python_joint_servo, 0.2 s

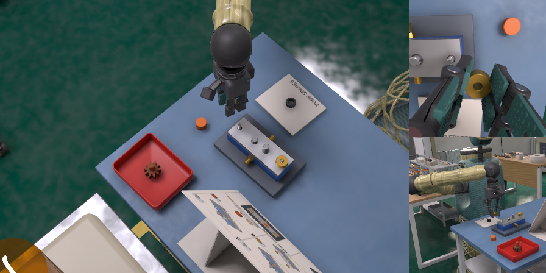R joints 109 36 90 99 -72 -99 -120, 722 -86 126, -1 0 -100, 8 -100 0, 23. Torso joints 432. Camera 999 560 1360, -13 -43 -89, -93 38 -4
arm.servo_j([1.906, 0.627, 1.571, 1.731, -1.265, -1.724, -2.092])
arm.gripper.move(0.023)
torso.move(0.432)

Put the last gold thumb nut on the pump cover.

arm.servo_j([1.881, 0.587, 1.612, 1.717, -1.277, -1.745, -2.425])
arm.gripper.move(0.016)
torso.move(0.433)
